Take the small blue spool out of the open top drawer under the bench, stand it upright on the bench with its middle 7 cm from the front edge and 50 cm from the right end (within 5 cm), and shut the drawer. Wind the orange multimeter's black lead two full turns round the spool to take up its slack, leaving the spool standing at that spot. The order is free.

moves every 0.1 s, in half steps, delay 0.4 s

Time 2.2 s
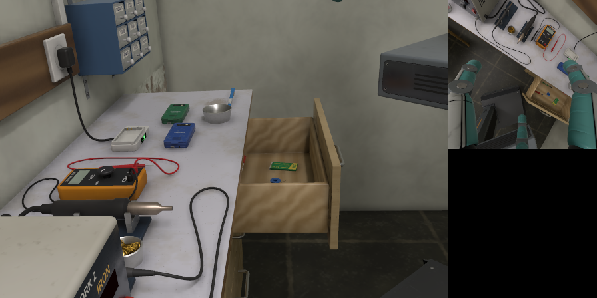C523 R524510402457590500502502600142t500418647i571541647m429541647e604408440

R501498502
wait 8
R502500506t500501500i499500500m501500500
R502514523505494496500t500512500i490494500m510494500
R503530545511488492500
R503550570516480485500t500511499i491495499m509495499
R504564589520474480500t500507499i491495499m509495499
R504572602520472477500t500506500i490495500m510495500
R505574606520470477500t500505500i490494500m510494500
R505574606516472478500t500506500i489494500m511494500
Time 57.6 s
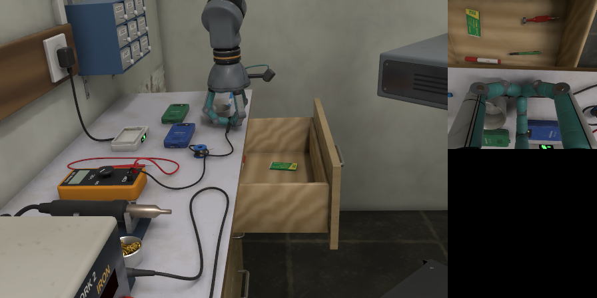C523 R500594494500600502444502417004t500490631i506502631m488506631e538463480

Rt500506496i490496492m512494493
Rt500500499i498501497m505498497
Rt500492501i508506500m497503500
Rt500489501i512509501m494505501
Rt500489502i512510502m493505501
Rt500494501i508506502
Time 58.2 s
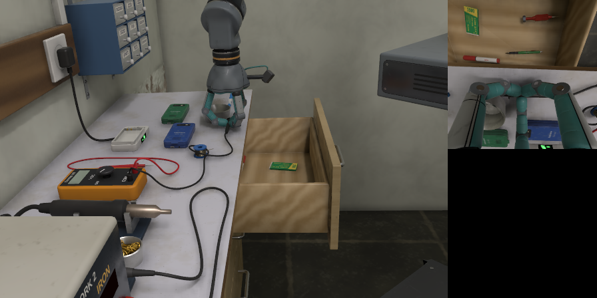C523 R500594494500600502444501417004t500490631i507502631m488506632e538464481

Rt500498501i503502501m498501501
hold
Rt500501500
Ri499499500
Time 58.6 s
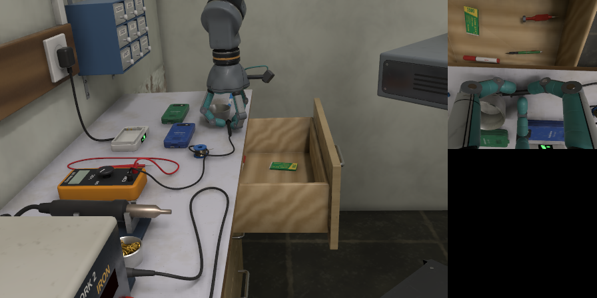C523 R500594494500600502444501417025t500479633i517510632m482510632e538463481

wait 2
R503480500
R503460500
R503436500
R501428502500506500500
R503444500500542500500
R503470500498582501500
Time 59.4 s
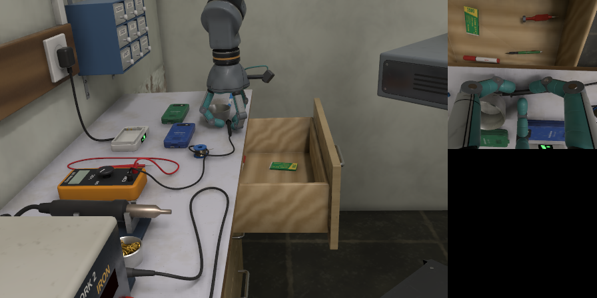C523 R500593494500600502444501417026t500479633i518511633m481511633e539461480

R503492500498612501500
R500498500498624501500
R500498500500626503500
R501498502501626502500
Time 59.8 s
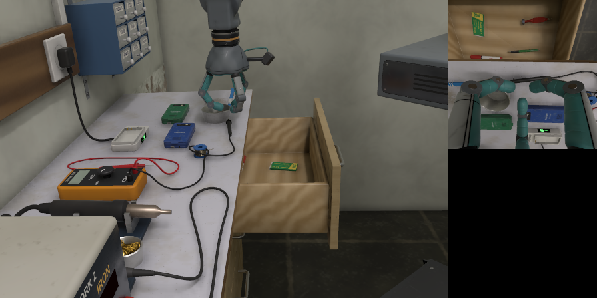C523 R500583494500600502438501421026t500479633i518511633m481511633e542455479

R503498500501626502500
R503498500500626503500
R503498500500626503500
R503498500500626503500
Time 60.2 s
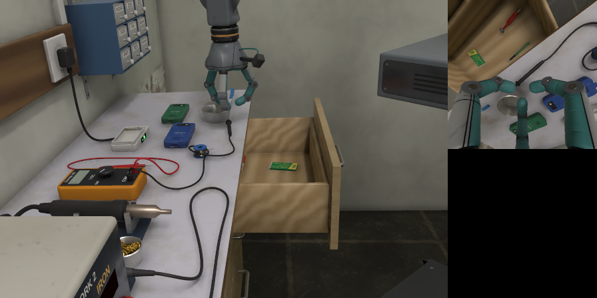C523 R500582493500600501401500489026t500479633i518511633m481511633e543454479

R501498502500626503500
R500498500500626503500
R503498500500626503500
R503498500500620503500
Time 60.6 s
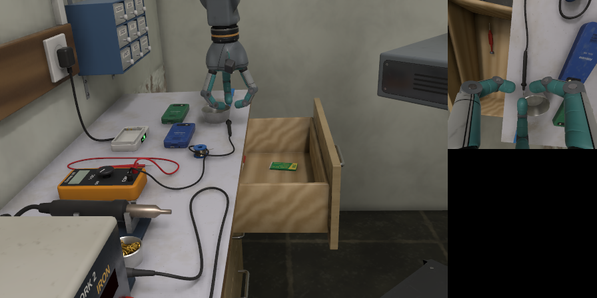C523 R500582494500600502420499561026t500479633i518511633m481511633e543455479

R503498500501584502500
R501496502500544500500
hold
hold
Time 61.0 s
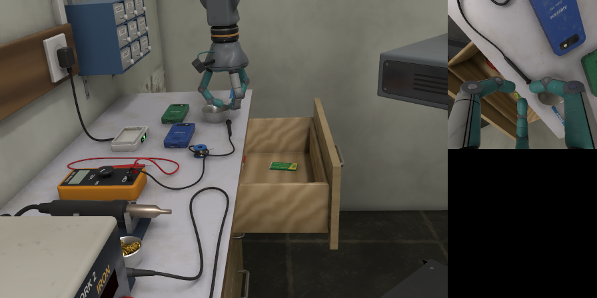C523 R500582494500600502475499597026t500479633i518511633m481511633e543455479

hold
R502498499501542502500
R503500498500584503500
R503500498500616503500
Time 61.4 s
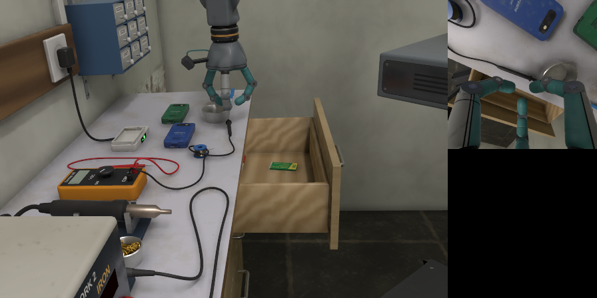C523 R500582494500600502512498599026t500479633i518511633m481511633e543455479

R503498500500624503500
R501498502500626503500
R501498502500626503500
R503498500500626503500
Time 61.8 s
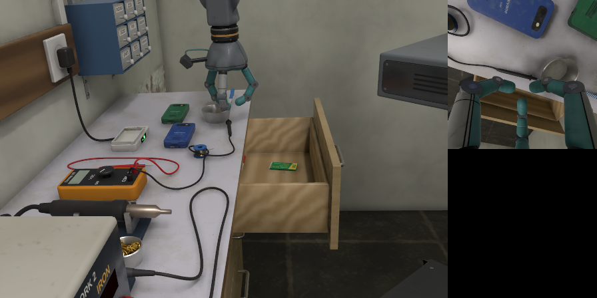C523 R500582493500600502541499591026t500479633i518511633m481511633e543455479

R503498500501620502500
R502496499501584502500
R502496499500544500500
hold
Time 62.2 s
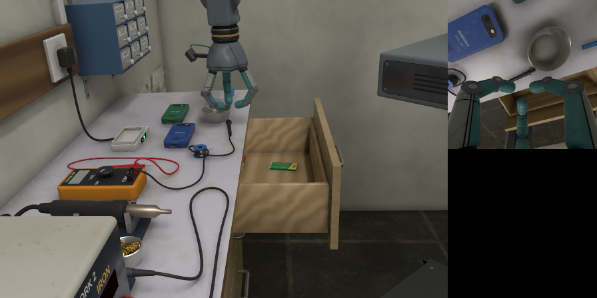C523 R500582493500600501592500539026t500479633i518511633m481511633e543455479

R501498502
hold
R501502502500498500500
R502520499498492501500
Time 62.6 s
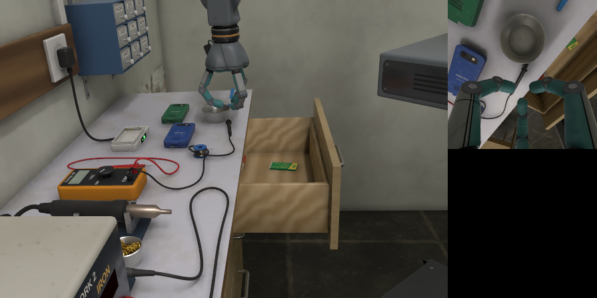C523 R500582493500600502600500493026t500479633i518511633m481511633e543454479

R500542500498488501500
R500554500497486500500
R498554501497486500500
R501544502
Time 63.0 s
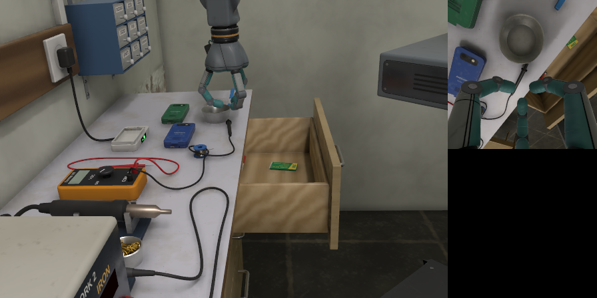C523 R500583493500600501600500494026t500479633i518511633m481511633e542455479

R501534502
R503520500
hold
hold
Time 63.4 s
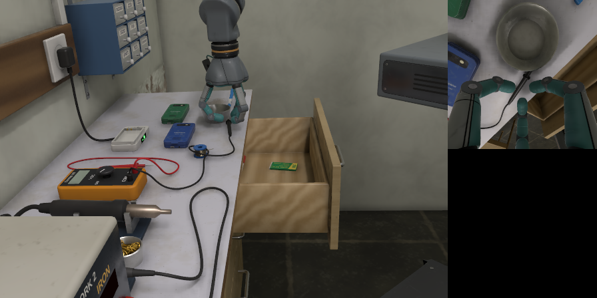C523 R499592493500600500600500501026t500479633i518511633m481511633e539461481

hold
Rt500505500i496497500m505497500
hold
Ri495497500
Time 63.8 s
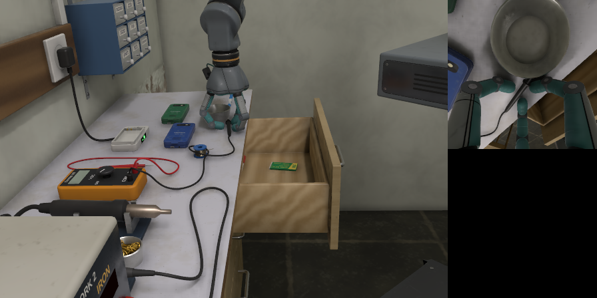C523 R500595493500600500600500502026t500479633i518511633m481511633e538465481

Rt500504500i495497500m505497500
Rt500504500i495497500m505497500
Rt500499500i495497500m505497500
Ri495497499m505497499
Ri500500499m505497499
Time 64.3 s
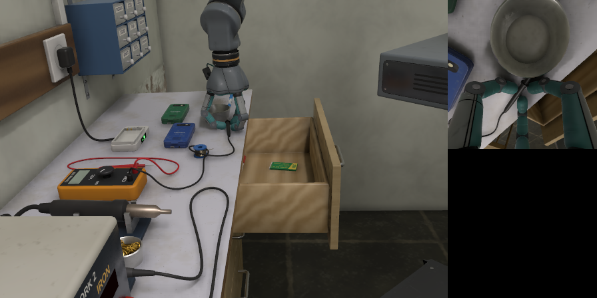C523 R499595493500600500600500502017t500483633i514508633m486508633e538465481

Rm505497499
Rm505497500
Rt500503499i497498499m502498498
Rt500507496i491495495m506496494
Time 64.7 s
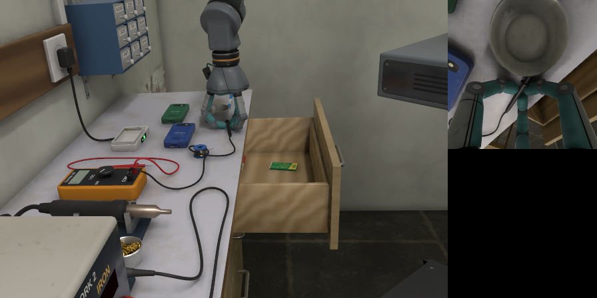C523 R499595493500600500600500502009t500483633i509505633m491506633e538465481

Rt500511494i487492491m510493490
Rt500511493i488493490m511493489
Ri489493491m512492490
Rt500510494i489493491
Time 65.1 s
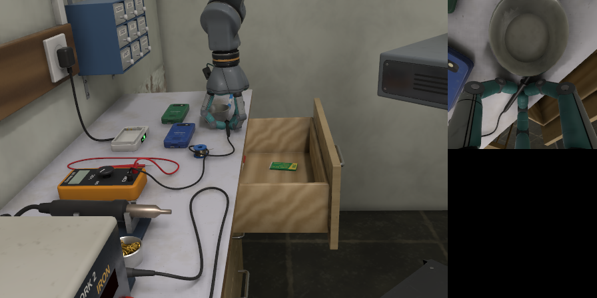C523 R499595493500600500600500502007t500483633i509505632m494504633e538465481

hold
hold
R500486493507496502500
R495474486514490502500
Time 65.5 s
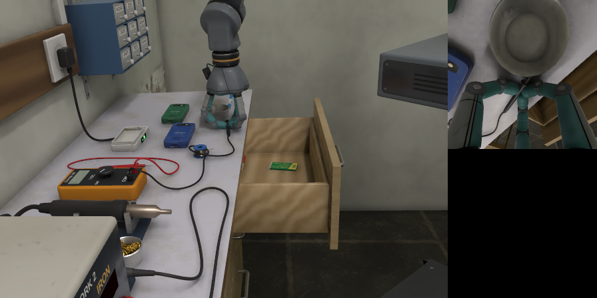C523 R499595493500600500600500502003t500485632i506504631m495504631e538465481

R490464480520478503500
R484464479520468503500
R480470487517460502500
R480480493511458502500
